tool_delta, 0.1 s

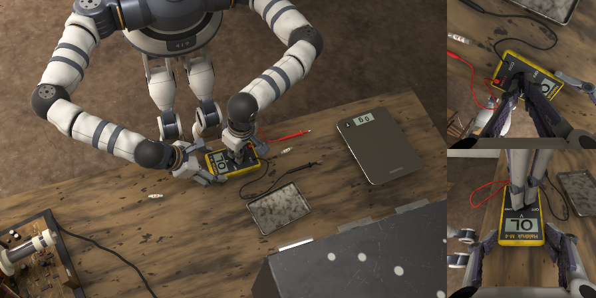R -16 1057 482, 64 74 21, 32 0 -95, 84. L 50 1032 505, 0 100 0, -67 0 -74, 9. Camera 1085, 1 89 45, 100 -1 0

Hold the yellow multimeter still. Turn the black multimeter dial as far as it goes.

R500499501500500499493 L500501500500500504492
